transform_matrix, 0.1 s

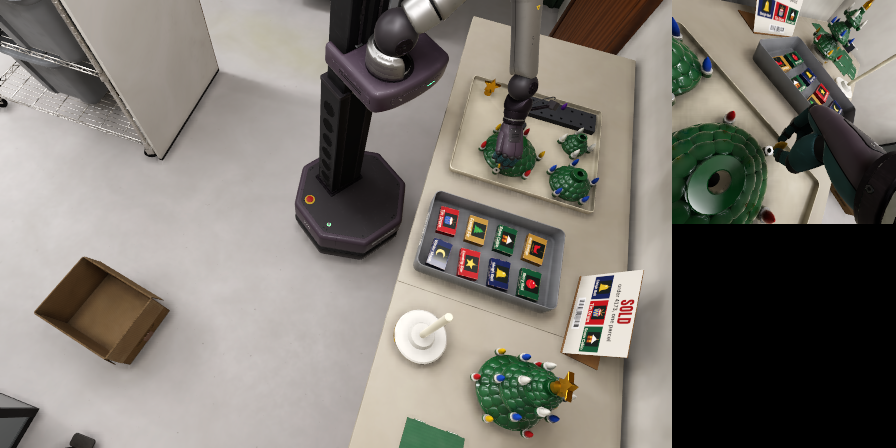R 438 189 912, 0 0 -100, 80 -60 0, 2, tips 16 34 124, 17 58 125, 7 45 63, -10 42 56, -22 41 51. Base. Camera 666 -672 1953, -31 28 -91, 58 81 5
matrix: 0.600 0.800 -0.001 0.438 0.800 -0.600 -0.001 0.189 -0.001 0.000 -1.000 0.912; gripper: 0.002; thumb: 0.016 0.034 0.124; index: 0.017 0.058 0.125; middle: 0.007 0.045 0.063; ring: -0.010 0.042 0.056; little: -0.022 0.041 0.051
base: 0.000 0.000 0.000

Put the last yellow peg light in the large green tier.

matrix: 0.600 0.800 0.000 0.437 0.800 -0.600 -0.001 0.190 -0.001 0.001 -1.000 0.907; gripper: 0.000; thumb: 0.016 0.047 0.119; index: 0.018 0.045 0.120; middle: 0.007 0.044 0.064; ring: -0.010 0.042 0.057; little: -0.021 0.041 0.052
